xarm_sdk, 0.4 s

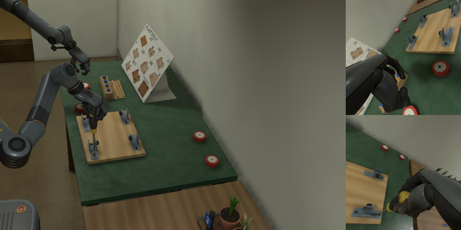R 532 -129 1038, -1 0 -100, 96 -26 -1, 24, tips 20 27 126, 25 66 126, 6 67 121, -14 43 56. L 495 373 945, 1 1 -100, -86 50 0, 8, tips 17 -29 107, 25 -64 109, 6 -44 75, -13 -40 67. Base. Camera 484 -1478 2022, 22 78 -58, 97 -20 9
right.set_servo_cartesian([532.0, -128.8, 1038.5, -179.3, -0.1, 74.7])
right.set_gripper_position(210)
right.move_thumb(20.4, 26.6, 125.7)
right.move_index(25.3, 66.5, 125.9)
right.move_middle(5.6, 67.3, 121.3)
right.move_ring(-13.6, 43.3, 56.1)
left.set_servo_cartesian([494.7, 373.5, 945.0, -179.8, 0.6, -120.2])
left.set_gripper_position(72)
left.move_thumb(16.8, -29.0, 107.4)
left.move_index(25.5, -63.5, 109.3)
left.move_middle(5.6, -43.7, 74.9)
left.move_ring(-13.1, -40.2, 66.8)
base.move(0.0, 0.0, 0.0)

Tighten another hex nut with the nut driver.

right.set_servo_cartesian([529.6, -130.8, 1042.4, -179.1, -0.1, 104.3])
right.set_gripper_position(77)
right.move_thumb(23.4, 68.7, 107.6)
right.move_index(23.3, 43.2, 117.1)
right.move_middle(5.6, 48.7, 112.6)
right.move_ring(-13.5, 43.3, 56.0)
left.set_servo_cartesian([494.9, 372.9, 945.3, -179.8, 0.6, -120.2])
left.set_gripper_position(73)
left.move_thumb(16.8, -29.1, 107.4)
left.move_index(25.7, -63.5, 109.3)
left.move_middle(5.6, -44.0, 74.8)
left.move_ring(-13.1, -40.2, 66.9)
